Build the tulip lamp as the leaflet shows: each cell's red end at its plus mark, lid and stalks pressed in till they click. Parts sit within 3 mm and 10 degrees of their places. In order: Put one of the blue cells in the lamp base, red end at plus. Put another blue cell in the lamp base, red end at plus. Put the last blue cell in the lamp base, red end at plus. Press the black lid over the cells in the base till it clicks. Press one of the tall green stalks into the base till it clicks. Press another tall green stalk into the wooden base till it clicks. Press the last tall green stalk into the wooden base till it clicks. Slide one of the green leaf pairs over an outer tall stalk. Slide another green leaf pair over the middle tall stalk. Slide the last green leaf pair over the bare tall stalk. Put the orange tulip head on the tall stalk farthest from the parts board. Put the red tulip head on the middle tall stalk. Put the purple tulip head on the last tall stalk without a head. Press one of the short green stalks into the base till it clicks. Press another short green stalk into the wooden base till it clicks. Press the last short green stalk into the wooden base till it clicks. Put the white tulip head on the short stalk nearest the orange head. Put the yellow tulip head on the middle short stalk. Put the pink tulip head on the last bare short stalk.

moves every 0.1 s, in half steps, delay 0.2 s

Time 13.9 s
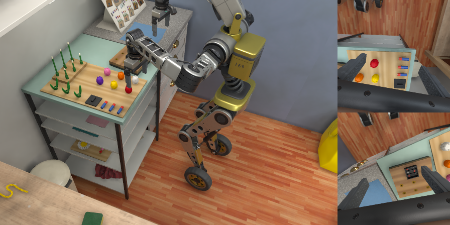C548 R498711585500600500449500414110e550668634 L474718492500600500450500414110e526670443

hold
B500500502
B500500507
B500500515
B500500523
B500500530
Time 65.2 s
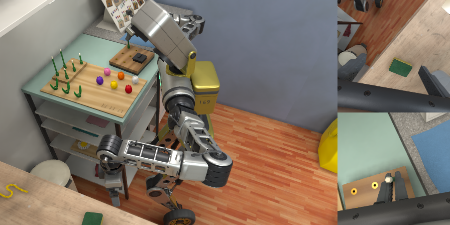C548 R449744612455585528552500585007e545704594 L469718359500600500513500401110e540670351

R499502503497500497523
R500500500
Re498506501
hold
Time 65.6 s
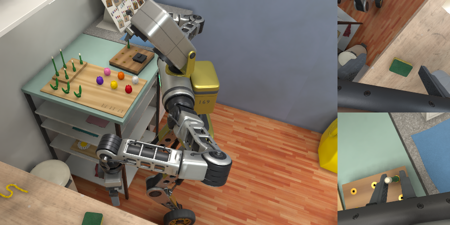C548 R449744613456586527552500585030e545704594 L469718359500600500513500401110e540671352

hold
hold
hold
R504492499
R509482495
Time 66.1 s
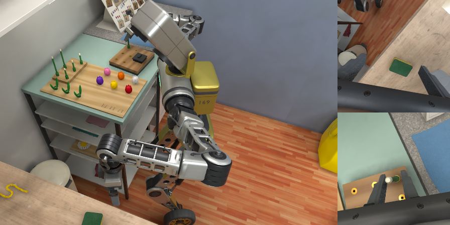C548 R449744612456586527552500585030e545705594 L469718359500600500513500401110e540671352

R514474492
R515466490
R513448484
R505432481500498500500e493498505
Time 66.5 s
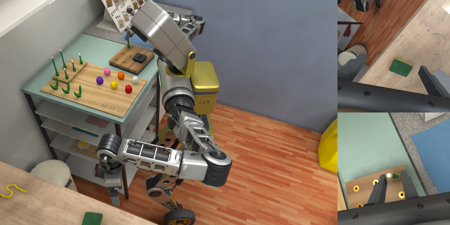C548 R451739611456586527552500585030e547704593 L469718359500600500513500401110e540671352

R476432471500494500500e461496521
R447440462500490500500
R425466454500488500500
R414490447500488500500
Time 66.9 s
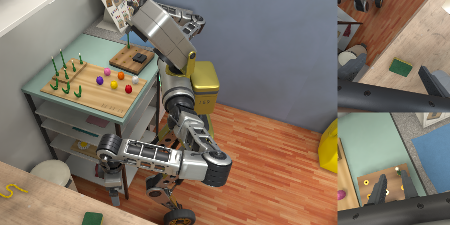C548 R447724605455586525548500588030e539702597 L469718359500600500513500401110e540671352

R410502444500486500500
R412504444500486500500
R413506446500486500500
R413508446500486500500
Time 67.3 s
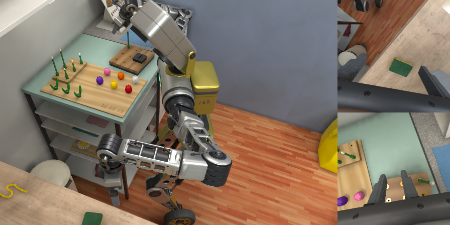C548 R430723594453586521540500592030e518698602 L469718359500600500513500401110e540671352

R413512446501486502500
R412514444501486502500
R413514446500486500500
R413516446500484500500
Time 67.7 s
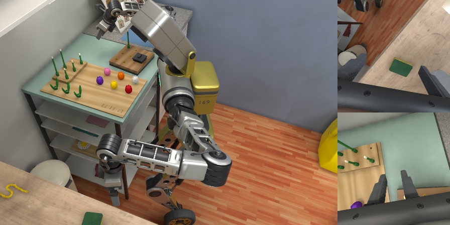C548 R407726580451586515529500596030e497698602 L469718359500600500513500401110e540671352

R415518445501484502500e420498475 Le502500499
R415522447501486502500
R416520449501488502500
R419524450500486500500
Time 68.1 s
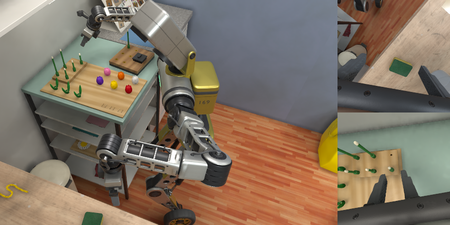C548 R388730568450586509518500598030e478698596 L469718359500600500513500401110e540671352

R433518459501488502500
R455512472501492502500
R478506487
hold
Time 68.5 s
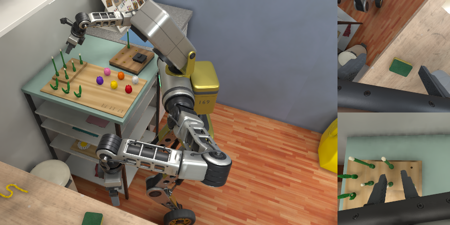C548 R374734560449586506510499599030e465699589 L469718359500600500513500401110e540671351

hold
hold
R500500500
hold
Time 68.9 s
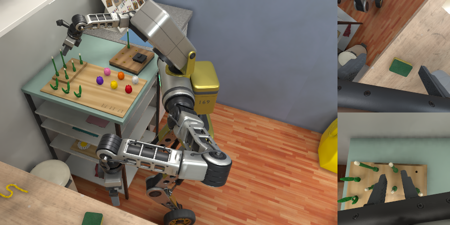C548 R373734559449586505509500600030e464699588 L469718359500600500513500401110e540671351

R496508500
R487520501
R480532503
R475540503
R475540503
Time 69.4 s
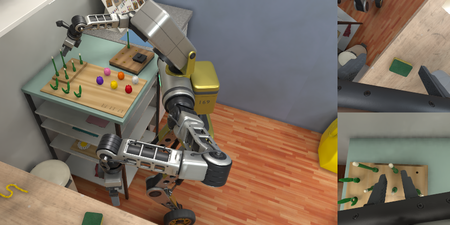C548 R370738559449586505509500600030e463701587 L469718359500600500513500401110e540671351

R479534502
R487522501
R494510500
hold
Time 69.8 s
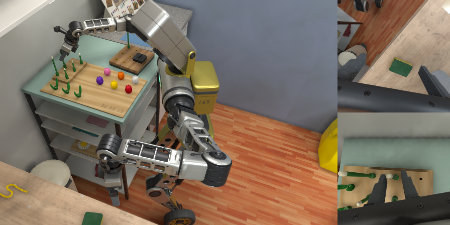C548 R366745559449586505509500600030e460703585 L469718359500600500513500401110e540671351

hold
R502500499500500500470
hold
hold
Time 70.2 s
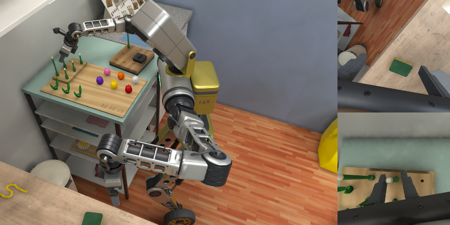C548 R365746559449586505509500600030e460703585 L469718359500600500513500401110e540671351

hold
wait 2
R500492500
R500482500
R500476500
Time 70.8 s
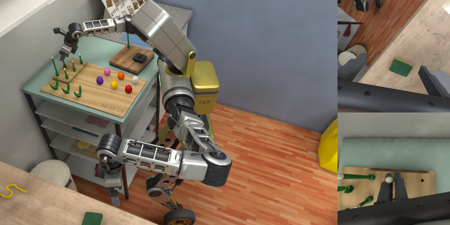C548 R366746559449586505509500600007e460703585 L469718359500600500513500401110e540671351

R501470502
R514456508
R530444516
R550434526
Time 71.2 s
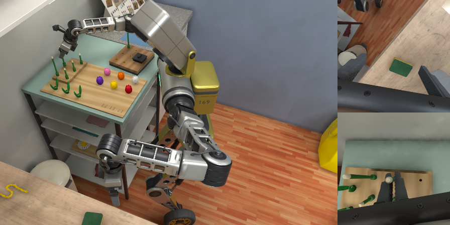C548 R367738560449586505509500600007e461701586 L469718359500600500513500401110e540671351

R566432533
R572434537
R577442539
R585470543499502498500
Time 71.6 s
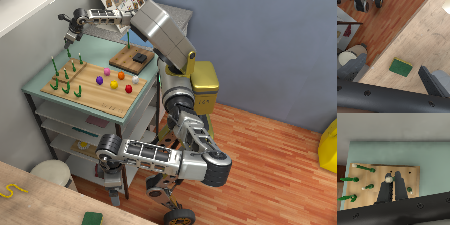C548 R378725566448585505509499600007e471697593 L469718359500600500513500401110e540671351

R591498547
R593518548
R593526548
R593530546
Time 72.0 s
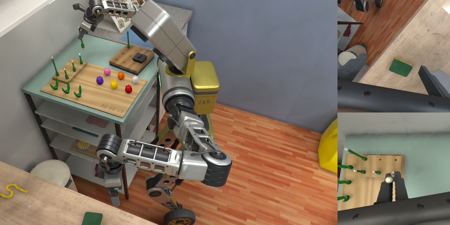C548 R397720575448585506510500599007e491697601 L469718359500600500513500401110e540671351

R593532546e611508509
R590536545499502498500e610512501
R588538546e610510490
R588538546e610508479 Le499500498
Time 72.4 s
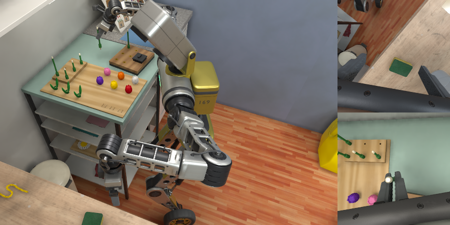C548 R418727586449586506510500599007e516699603 L469718359500600500513500401110e540671352

R585538543e603510473 Le500494500
R566534533
R545530523
R521518511
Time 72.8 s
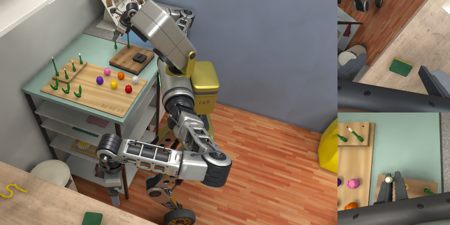C548 R437735595449586506511500599007e537700597 L469718359500600500513500401110e540671352

hold
R500500500
hold
hold
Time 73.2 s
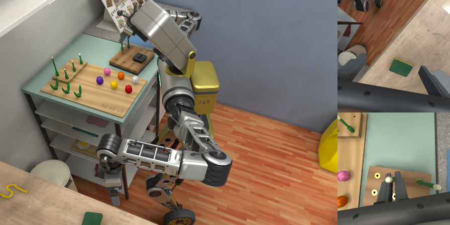C548 R441738597449586506511500599007e540700596 L469718359500600500513500401110e540671352

R500504500
R501510502
R501512502
R500510500
R500510500
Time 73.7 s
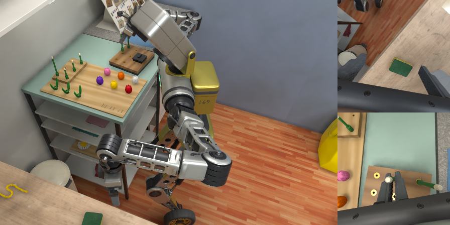C548 R441740597449586506511500599007e541700596 L469718359500600500513500401110e540671352

R500512500
R500512500
R500514500
R500516500
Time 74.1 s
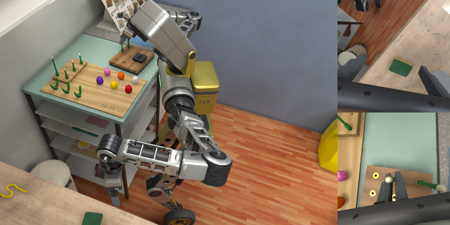C548 R441742597449586506511500599007e541700596 L469718359500600500513500401110e540671352

R500514500
R500518500
R500522500
R500524500
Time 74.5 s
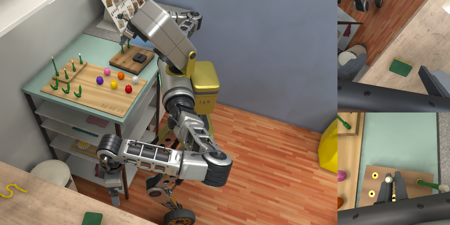C548 R441743597448585506511499599007e541700596 L469718359500600500513500401110e540671352

R498522501
R501522502
hold
R499504503500500500500
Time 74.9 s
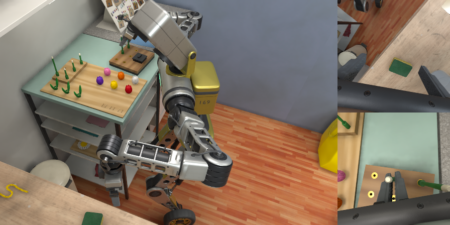C548 R441744597448585506511499599007e542700596 L469718359500600500513500401110e540671352

R499504503499500498500
hold
hold
hold
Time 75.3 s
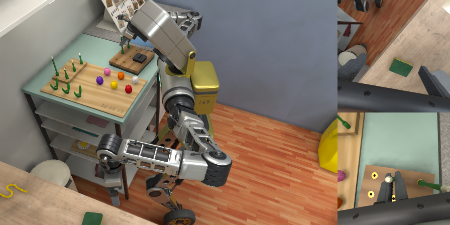C548 R441744597448585506511500599007e541700596 L469718359500600500513500401110e540671352

hold
R500502500
R500502500499502498523
hold
R500500500500500500500
hold
